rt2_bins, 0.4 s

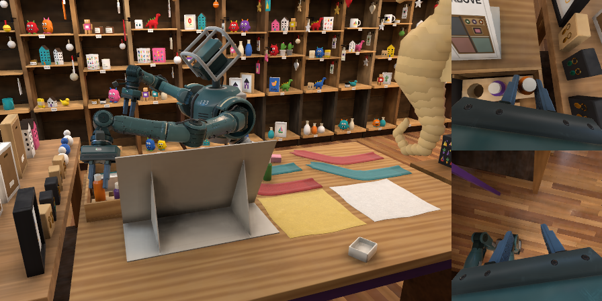R 382 -294 140, 25 7 -97, 26 -97 0, 55. L 660 440 99, 26 52 -81, 90 -44 1, 31. Base. Camera 791 1513 560, -45 -83 -33, -88 47 -1

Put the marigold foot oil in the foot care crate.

0 128 128 128 128 128 128 127 128 128 124 128 128 128 198 128 128 128
